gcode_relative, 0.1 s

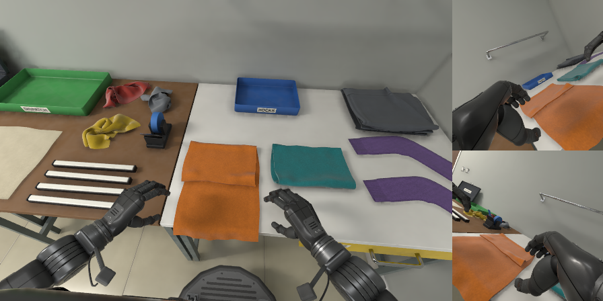R 288 -103 892, 46 48 -75, 72 28 63, 57, tips 15 11 124, 21 83 125, 4 83 126, -13 84 121, -27 85 109. L 288 202 891, 46 -47 -75, -73 28 -63, 57, tips 15 -11 124, 21 -83 125, 4 -83 125, -13 -83 121, -28 -86 110. Base. Head 4 52. Camera 66 6 1438, 61 4 -79, 7 -100 0

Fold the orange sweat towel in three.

T1 G91 G1 X-12.6 Y4.5 Z-4.6 A-0.4 B-3.6 C-2.0 S57.1
T2 G91 G1 X-11.7 Y-5.5 Z-4.8 A0.5 B-3.5 C1.7 S57.3
